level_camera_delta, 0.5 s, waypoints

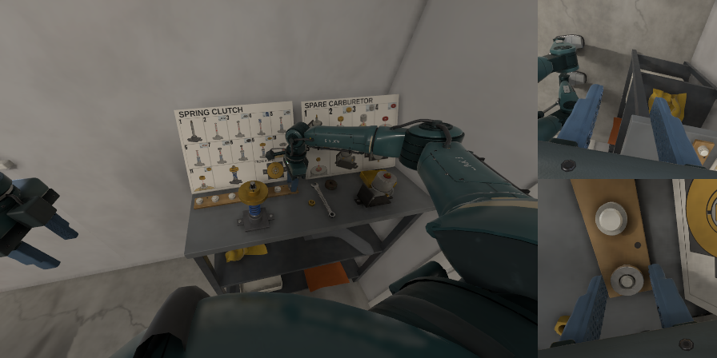R 87 475 487, -1 100 1, -21 -1 98, 40. L -381 311 154, 0 100 -1, -20 1 98, 46. Base. Camera 506, 0 68 74, 100 0 0

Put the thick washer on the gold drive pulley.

R500500500500500500475 B500500500
